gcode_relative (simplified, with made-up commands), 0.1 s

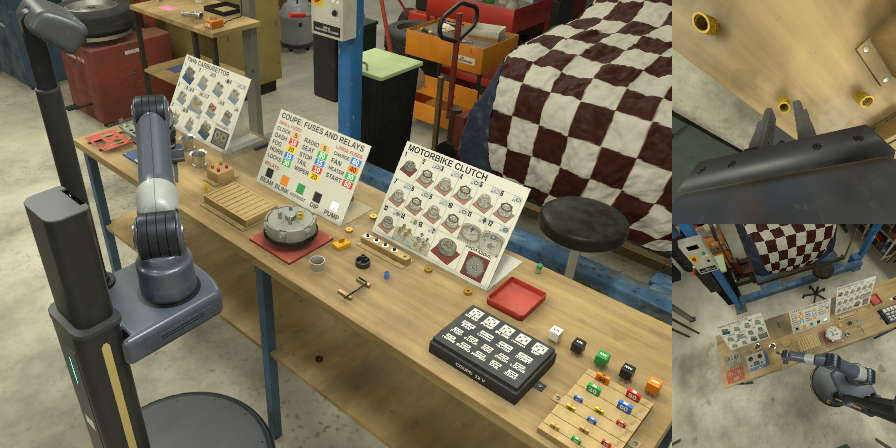R 402 514 45, -1 1 -100, 86 -51 -2, 28. Base. Camera -565 -1216 1099, 60 58 -55, 70 -72 0

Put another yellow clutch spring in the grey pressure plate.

G91 G1 X1.1 Y0.2 Z-6.9
